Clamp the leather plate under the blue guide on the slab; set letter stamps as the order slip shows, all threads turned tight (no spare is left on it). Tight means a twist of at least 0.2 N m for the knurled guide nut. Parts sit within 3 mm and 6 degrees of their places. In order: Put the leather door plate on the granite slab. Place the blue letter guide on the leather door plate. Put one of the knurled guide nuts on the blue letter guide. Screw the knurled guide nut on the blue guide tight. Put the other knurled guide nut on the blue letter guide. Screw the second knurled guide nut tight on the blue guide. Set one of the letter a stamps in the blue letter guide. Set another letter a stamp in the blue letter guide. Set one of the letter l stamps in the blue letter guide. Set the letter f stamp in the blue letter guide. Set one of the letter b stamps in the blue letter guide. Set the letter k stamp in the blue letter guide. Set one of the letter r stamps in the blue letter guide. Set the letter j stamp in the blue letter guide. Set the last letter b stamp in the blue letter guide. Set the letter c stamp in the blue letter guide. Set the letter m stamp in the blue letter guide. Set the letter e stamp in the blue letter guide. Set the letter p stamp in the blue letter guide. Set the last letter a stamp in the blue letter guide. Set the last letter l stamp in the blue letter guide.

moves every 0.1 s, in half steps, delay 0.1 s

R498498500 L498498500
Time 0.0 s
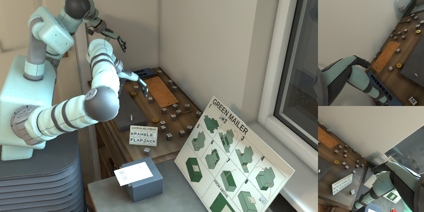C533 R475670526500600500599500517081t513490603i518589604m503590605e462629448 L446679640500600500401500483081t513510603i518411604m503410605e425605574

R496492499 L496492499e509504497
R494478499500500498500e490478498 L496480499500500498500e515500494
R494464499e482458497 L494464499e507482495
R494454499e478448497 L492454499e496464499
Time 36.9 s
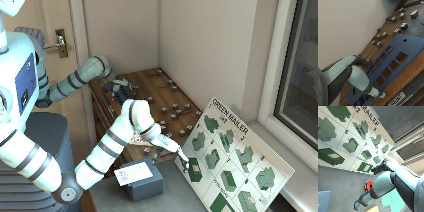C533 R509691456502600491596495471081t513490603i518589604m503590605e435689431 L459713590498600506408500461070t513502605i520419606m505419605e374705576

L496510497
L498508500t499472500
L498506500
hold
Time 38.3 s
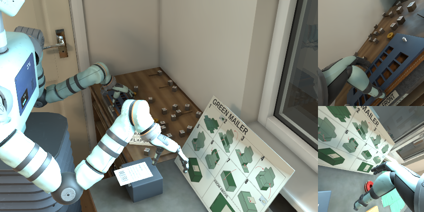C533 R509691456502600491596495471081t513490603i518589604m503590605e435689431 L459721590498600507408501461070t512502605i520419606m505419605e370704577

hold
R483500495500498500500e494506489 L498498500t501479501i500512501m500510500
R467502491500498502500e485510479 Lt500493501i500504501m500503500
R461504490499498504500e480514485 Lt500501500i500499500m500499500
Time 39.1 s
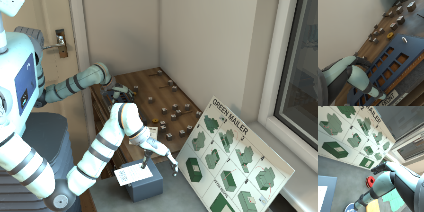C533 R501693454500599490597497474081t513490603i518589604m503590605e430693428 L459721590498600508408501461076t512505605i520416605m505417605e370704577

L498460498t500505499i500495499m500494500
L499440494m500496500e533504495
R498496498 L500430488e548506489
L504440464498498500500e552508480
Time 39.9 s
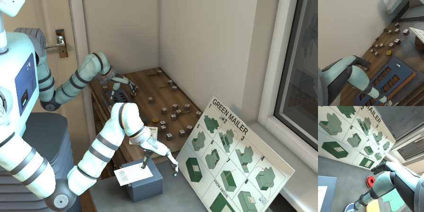C533 R501692454500599490596497474081t513490603i518589604m503590605e431693428 L462702574499600502408500460081t512510603i520411604m505411605e384706573

L516466395488500498500e561498459
L516466399488500496500e556500430
L513468405490500496500e544500412
L510474425492500499500e532496426
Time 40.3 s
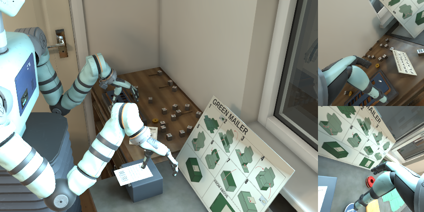C533 R501693454500599490596497474081t513490603i518589604m503590605e431693428 L466695552501600495408499460081t512510603i520411604m505411605e397706563

L506482450494500499500
L502490476
hold
hold
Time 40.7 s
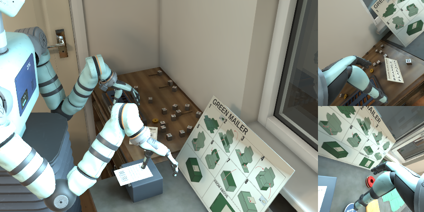C533 R501693454500600490596497474081t513490603i518589604m503590605e431693428 L468692542502600492409498460081t512510603i520411604m505411605e402705551

hold
hold
hold
B500504500
B499516500
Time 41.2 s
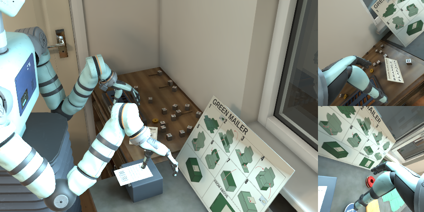C533 R501693454500600490596497474081t513490603i518589604m503590605e431693428 L468692542502600492408498460081t512510603i520411604m505411605e402705551

B498532500
B497544500
B496549500
B496546500
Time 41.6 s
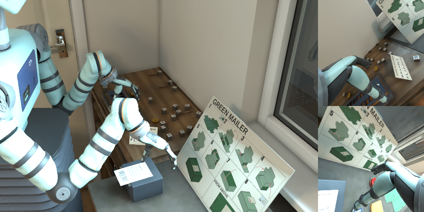C533 R500693465500600491596497474081t513490603i518589604m503590605e430693441 L467692553502600492408498460081t512510603i520411604m505411605e400705564

B497535500
B499518500
B502507505
B506508517
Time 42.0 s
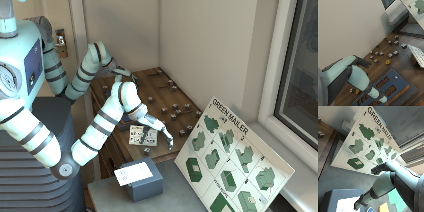C533 R498692484500599489596497474081t513490603i518589604m503590605e428693455 L465692572502600491408498460081t512510603i520411604m505411605e399705579

B510517533
B514526548
B518533559
B520537565
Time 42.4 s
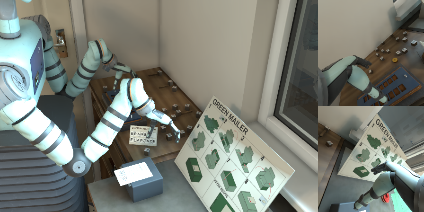C533 R505693499501600491598497483081t513490603i518589604m503590605e438693468 L464692583502600493413499451081t512510603i520411604m505411605e397705589

B520538567
B518536563
B516531555
B513523543
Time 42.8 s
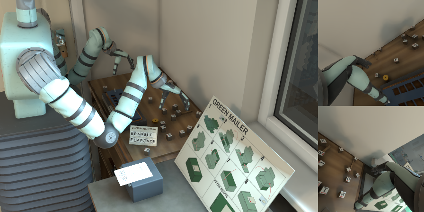C533 R515693545503599490600497503081t513490603i518589604m503590605e454693499 L458693620504600492424498435081t512510603i520411604m505411605e391705609

B508515528
B503506512
hold
hold
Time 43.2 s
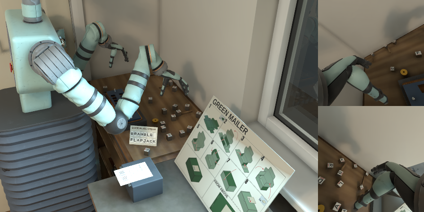C533 R515692566504599490599497512081t513490603i518589604m503590605e460693514 L452693636505600492430498428081t512510603i520411604m505411605e387705618

hold
hold
hold
hold
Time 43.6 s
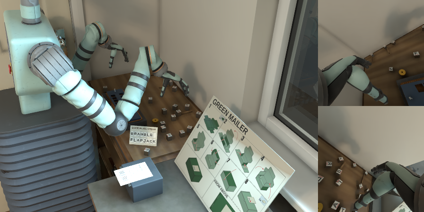C533 R515693564504600491599497512081t513490603i518589604m503590605e460693514 L452692634505600493430498428081t512510603i520411604m505411605e387705618

hold
hold
hold
hold
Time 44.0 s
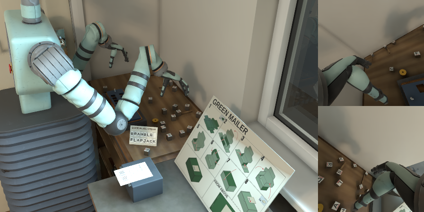C533 R515692565504599491599497512081t513490603i518589604m503590605e460693514 L452692634505600493430498428081t512510603i520411604m505411605e387705618

Ri499500500m500494500
Ri498500500m500472495
Ri496500500m501453477
Ri496500500m502457464
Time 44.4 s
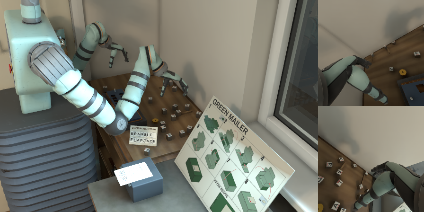C533 R515693565504599491599497512078t513490603i516589604m503571603e460693514 L452692634505600493430498428081t512510603i520411604m505411605e387705618

Rm503476467
Rm502492481
Rm500498493
Rm500499495
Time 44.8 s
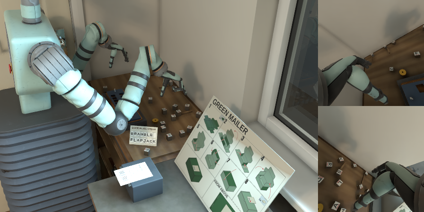C533 R515693565504600491599497512060t513489603i513588604m505537567e460693514 L452692634505600493430498428081t512510603i520411604m505411605e387705618

R496498501500498500500t500502501i500497501m500500496
R486504514500486500500t500508501i500491501
R473512532502470500500t500512501i500488501
R455524556502450502500t500512501i500490500
